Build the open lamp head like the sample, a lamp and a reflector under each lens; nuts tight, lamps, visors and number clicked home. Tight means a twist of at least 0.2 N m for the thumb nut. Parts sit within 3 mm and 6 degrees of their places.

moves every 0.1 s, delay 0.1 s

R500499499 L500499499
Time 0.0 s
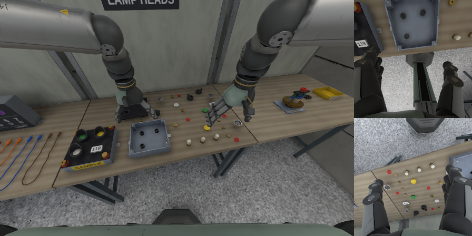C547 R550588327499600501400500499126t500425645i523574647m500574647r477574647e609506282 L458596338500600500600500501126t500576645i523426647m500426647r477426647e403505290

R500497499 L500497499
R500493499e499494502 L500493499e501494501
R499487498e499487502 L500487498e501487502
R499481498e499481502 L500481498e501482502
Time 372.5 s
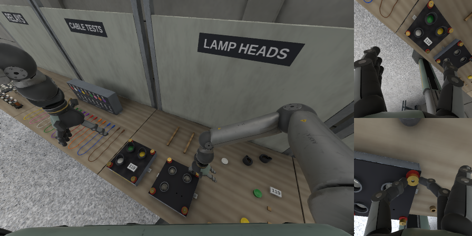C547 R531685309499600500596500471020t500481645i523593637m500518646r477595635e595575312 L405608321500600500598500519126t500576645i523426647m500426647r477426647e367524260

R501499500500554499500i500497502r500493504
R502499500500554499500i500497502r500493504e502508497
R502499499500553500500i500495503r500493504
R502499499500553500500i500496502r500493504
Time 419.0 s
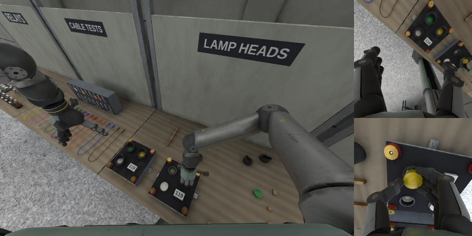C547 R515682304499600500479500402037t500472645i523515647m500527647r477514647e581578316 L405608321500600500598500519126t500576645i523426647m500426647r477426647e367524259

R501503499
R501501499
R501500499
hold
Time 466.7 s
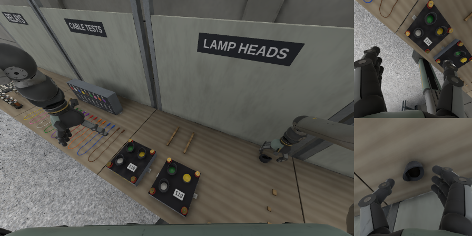C547 R653686338499600500432500574080t500451645i523547647m500548647r477548647e632569280 L405608321500600500598500519126t500576645i523426647m500426647r477426647e366524259

hold
R499499499
hold
R500501500t500505500i500497500m500497500r500497500
R501505501t500506500i500496500m500495500r500495500
R500512502i500496500
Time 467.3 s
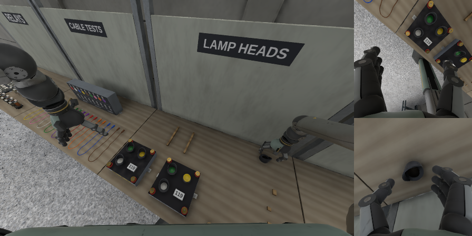C547 R653686338499600500432500574079t500451645i523547647m500548647r477548647e632570281 L405608321500600500598500519126t500576645i523426647m500426647r477426647e366524259

R500519501i500496500m500495500r500495500
R500522500t500502500i500496500
R500522499t500502500i500499500m500499500r500499500
R499517499t500510499i500495499m500495499r500495499
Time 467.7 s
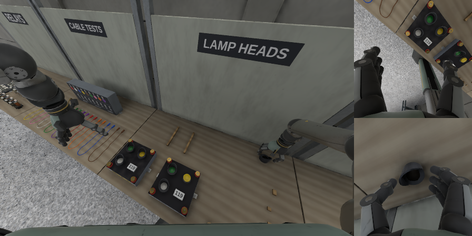C547 R654694339499600500432500574068t500456645i523542647m500542647r477542647e628576284 L405608321500600500598500519126t500576645i523426647m500426647r477426647e366524259

R499512498t500501500i500499500m500499500r500499500
R499506499
Ri500501500
hold
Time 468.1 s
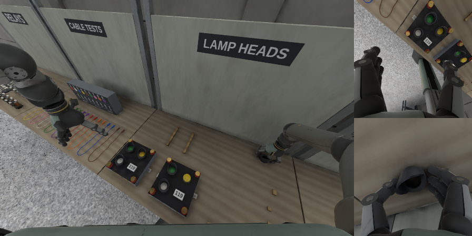C547 R653700339499600500432500574064t500459645i523541647m500540647r477540647e625580286 L405608321500600500598500519126t500576645i523426647m500426647r477426647e366524259

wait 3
Rt500504500i500496500m500497500r500497500
Rt500505500i500495500m500495500r500495500
Rt500505500i500495500
Rt500505500i500495500m500495500r500495500
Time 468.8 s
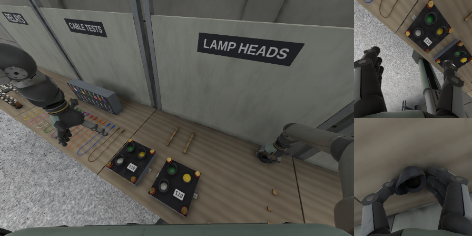C547 R653700339499600500432500574059t500461645i523537647m500538647r477538647e625580286 L405608321500600500598500519126t500576645i523426647m500426647r477426647e366524259

Rt500505500i500495500m500495500r500495500
Rt500501500i500495500m500495500r500495500
Rt500499500i500495500m500500499r500495500
Ri500495500r500495500
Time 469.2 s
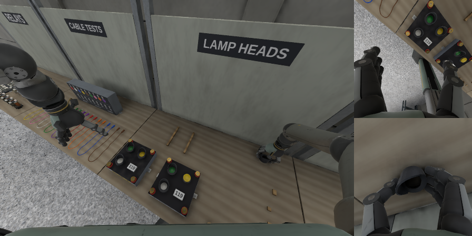C547 R653700339499600500432500574055t500463645i523532647m500535647r477532647e625580286 L405608321500600500598500519126t500576645i523426647m500426647r477426647e366524259

Ri500495500r500495500
Ri500495500r500494500
Ri500495500m500500501r500494500
Ri500495500r500499500
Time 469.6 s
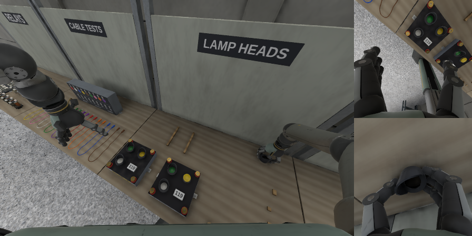C547 R653700339499600500432500574057t500462645i523527647m500536646r477527647e625580286 L405608321500600500598500519126t500576645i523426647m500426647r477426647e366524259

Ri500495500
Rt500505500i500498500m500498500r500497499
Rt500514498i500495498m500493499r500492498
Rt500522495i500491497m500489498r500488497
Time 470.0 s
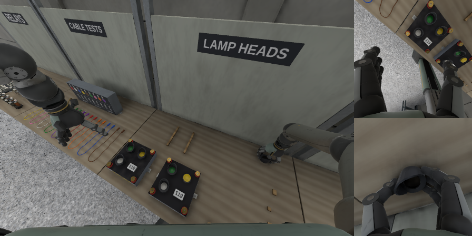C547 R653700339499600500432500574055t500462645i523525647m500534647r477526647e625580286 L405608321500600500598500519126t500576645i523426647m500426647r477426647e366524259

R500496499t500523494i500489496m500490498r500487497
R500490498t500523494i500487496m500489498r500486496
R493485496500497500500m500488498
R480483493500490500500
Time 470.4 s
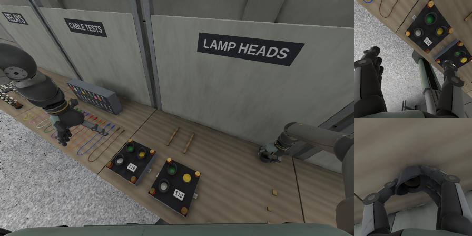C547 R652696339500600500431500572052t500464645i523524646m500534646r477525647e628577284 L405608321500600500598500519126t500576645i523426647m500426647r477426647e366524259

R466485490500483500500
R456488487500477500500
R450490486500473501500
R450490486500473501500
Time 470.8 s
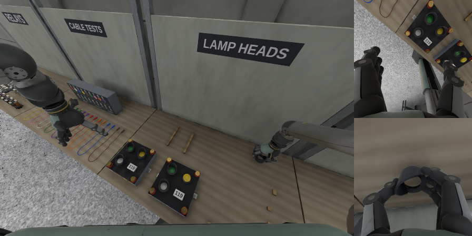C547 R637692335500600500414500551052t500464645i523524646m500534647r477525647e632571279 L405608321500600500598500519126t500576645i523426647m500426647r477426647e366524260

R450491486500473500500
R448491486500473500500
R449491485500473501500
R450491486500473501500e498502503
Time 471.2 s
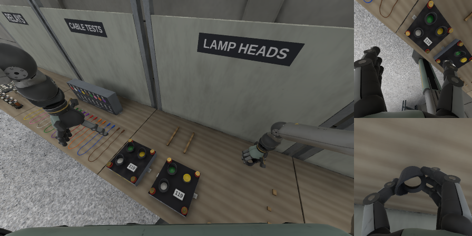C547 R616688330500600500401500513052t500464645i523524646m500534647r477525647e635567276 L405608321500600500598500519126t500576645i523426647m500426647r477426647e366524260

R450491486500473501500
R449491485500473500500
R450490486500473500500
R450491486500473501500
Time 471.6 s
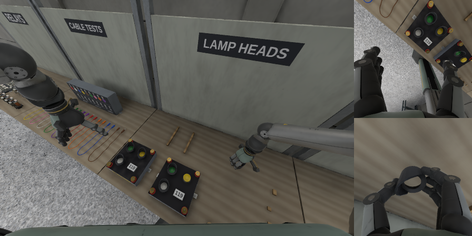C547 R591684323500600500406500467052t500464645i523524646m500534647r477525647e632567281 L405607321500600500598500519126t500576645i523426647m500426647r477426647e366524260

R450491486500473501500e482499524
R449491486500473500500e479497528
R450491486500474500500e475500529
R450492485499473500500e473500530
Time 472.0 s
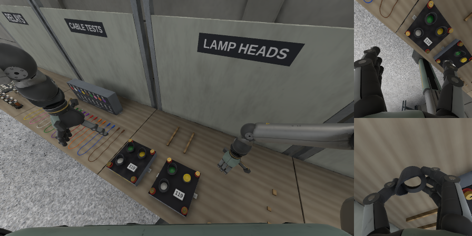C547 R572681318500600500423500436052t500464645i523524646m500534647r477525647e627567288 L405608321500600500598500519126t500576645i523426647m500426647r477426647e367524260

R450492485500473501500e469500530
R451491486500473501500
R452491486500473500500
R450491486500473500500
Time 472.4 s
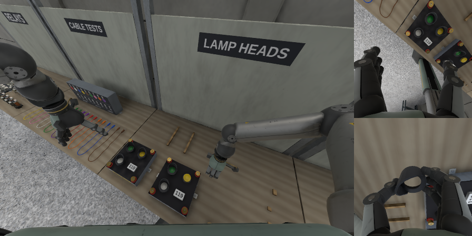C547 R550677313499600500455500411052t500464645i523524646m500534647r477525647e614566301 L405607321500600500598500519126t500576645i523426647m500426647r477426647e367524259

R450491486500473500500
R450491486500473500500e452498525
R452492486500474500500e450496522
R453493487500474501500
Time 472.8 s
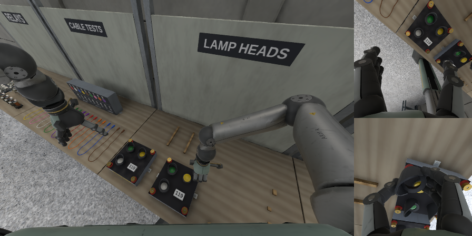C547 R528674307500600500495500400052t500464645i523524646m500534647r477525647e594567313 L405608321500600500598500519126t500576645i523426647m500426647r477426647e367524259

R464501489500480501500
R482513494500490500500
R496517497500497500500
hold
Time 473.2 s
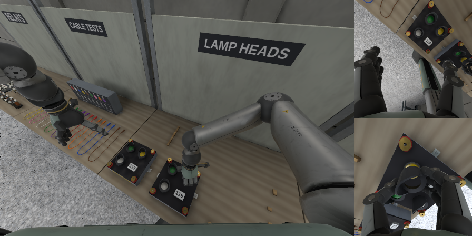C547 R515677303500600500519500402052t500464645i523524646m500534647r477525647e578570318 L406607321500600500598500519126t500576645i523426647m500426647r477426647e368524259

hold
hold
hold
R501501501
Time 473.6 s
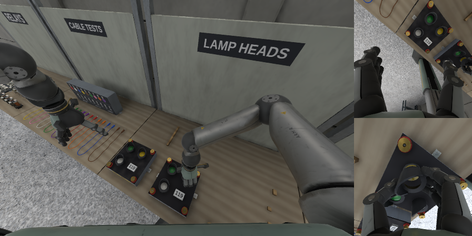C547 R515677303500600500519500402052t500464645i523524646m500534647r477525647e577570318 L405607321500600500598500519126t500576645i523426647m500426647r477426647e367524259

R502504502500501500500
R503511501
R502516499
R501515498
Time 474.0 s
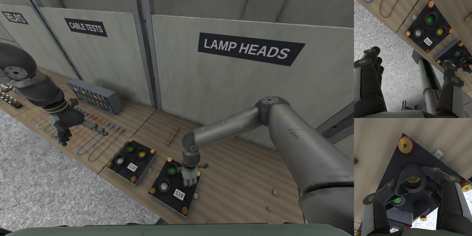C547 R515681304500600500518500402052t500464645i523524646m500534647r477525647e578571317 L405607321500600500598500519126t500576645i523426647m500426647r477426647e367524259

R501511499
R500506499
R500501499
hold
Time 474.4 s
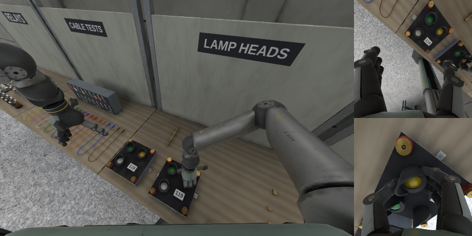C547 R515685304500600500518500402052t500464645i523524646m500534646r477525647e577575317 L405607321500600500598500519126t500576645i523426647m500426647r477426647e367524259

hold
Rt500533489i500481494m500482496r500480494
Rt500540484i500477492m500478494r500476492
R500503499t500541483i500476492m500477494
R500507499r500476492
R500509499m500477494
R501512499
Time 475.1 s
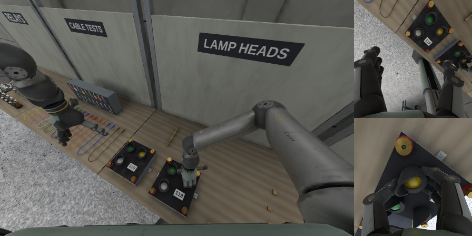C547 R515686305500600500518500402051t500465644i523524646m500533646r477525646e577576317 L405607321500600500598500519126t500576645i523426647m500426647r477426647e367524260

R500515499
R500517499
R500517499
hold
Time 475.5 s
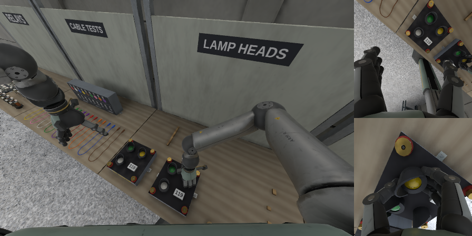C546 R515686305500600500518500402050t500465644i523524646m500533646r477524646e577576318 L405608321500600500598500519126t500576645i523426647m500426647r477426647e367524261

hold
R500511499
R500506499
R500502499e499500500
R500498499e499496501
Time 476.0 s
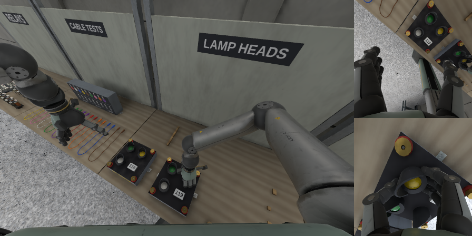C546 R515686305500600499518499402050t500465644i523524646m500533645r477524646e577576318 L405608321500600500598500519126t500576645i523426647m500426647r477426647e367524261

R500498499
R500498499
hold
hold
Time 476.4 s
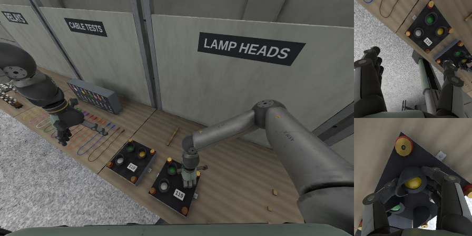C547 R515685304500600499518499402051t500465644i523524646m500534646r477525647e577575317 L405607321500600500598500519126t500576645i523426647m500426647r477426647e367524259

R500498499t500532489i500482494m500483496r500481494
R500497499t500511498i500494499m500494500r500493499
Rt500499500i500500501m500501500r500501500
Ri500501500
Rm500501500
Rt500500499i500501500r500500499
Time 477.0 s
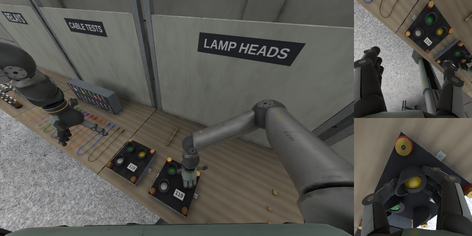C547 R515685304500600499518499402055t500463644i523526647m500535646r477527647e577575317 L405607321500600500598500519126t500576645i523426647m500426647r477426647e367524259

Rt500498500i500502500m500502500r500502500
Rt500494500i500508499m500507500r500509500
Rt500489500i500517498m500510500r500518499
R501498499t500488501i500521499m500511501r500518500
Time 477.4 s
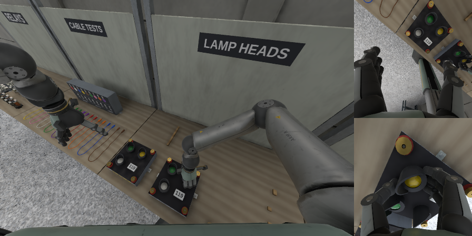C547 R515685304500600500518500402062t500460644i523531647m500539646r477531647e577575317 L405607321500600500598500519126t500576645i523426647m500426647r477426647e367524259

R502490499t500488501i500517500m500512500r500515500
R502479499t500488501i500512501m500512500r500512500
R503465498t500492500m500508500
R507454498t500496500m500503500
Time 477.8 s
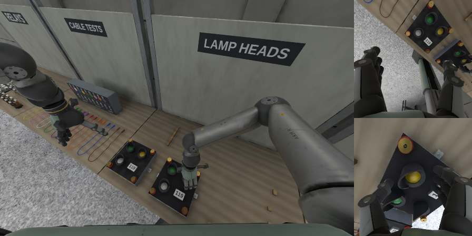C547 R515678304500600500518500402090t500446645i523551647m500553647r477550647e578572317 L405607321500600500598500519126t500576645i523426647m500426647r477426647e367524259

R520455496t500499500m500499500
R534461494t500501500m500498500e536469491
R545470492e545473484
R550476492
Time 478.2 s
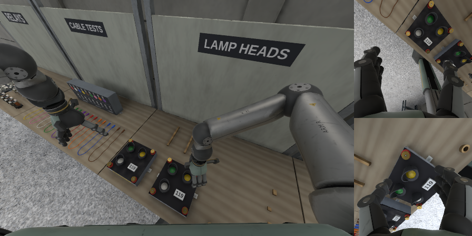C547 R526661303499600500518500402091t500445645i523552647m500554647r477553647e588559316 L405608321500600500598500519126t500576645i523426647m500426647r477426647e367525259

R549480492
R543483493
R529494494
R514505497
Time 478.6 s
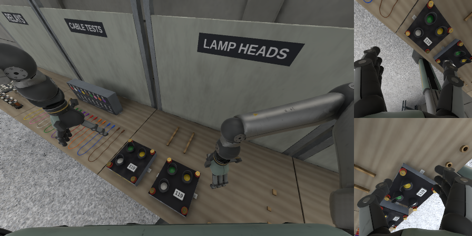C547 R545653300499600500518500402091t500445645i523552647m500554647r477553647e609552304 L405608321500600500598500519126t500576645i523426647m500426647r477426647e366524260

R505506498
hold
R500500500
hold
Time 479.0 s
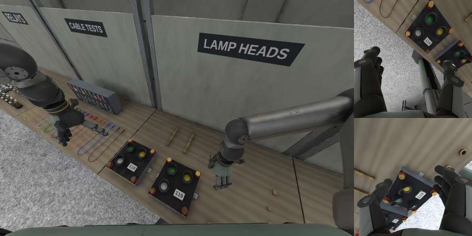C547 R547655299500600500518500402091t500445645i523552647m500554647r477553647e614553301 L405608321500600500598500519126t500576645i523426647m500426647r477426647e367524259

R501500498
hold
hold
hold
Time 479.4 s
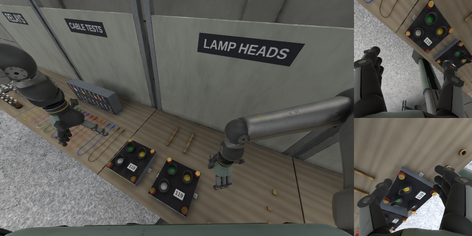C547 R547655299500600500518500402091t500445645i523552647m500554647r477553647e613553302 L405608321500600500598500519126t500576645i523426647m500426647r477426647e367524260

hold
hold
hold
hold
